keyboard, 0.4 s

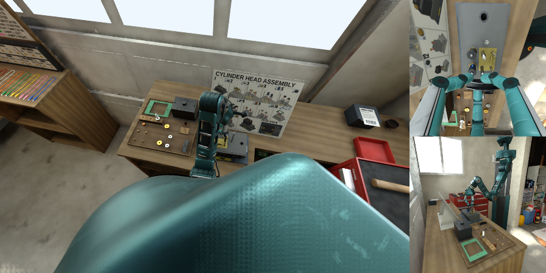R 63 595 370, -1 100 0, -62 -1 -79, 23, tips 0 -19 151, 14 8 152, -21 12 153. Base. Head -39 61. Camera 1620, 0 88 48, 100 0 0

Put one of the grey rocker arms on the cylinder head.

> f30 q1 j1 x15
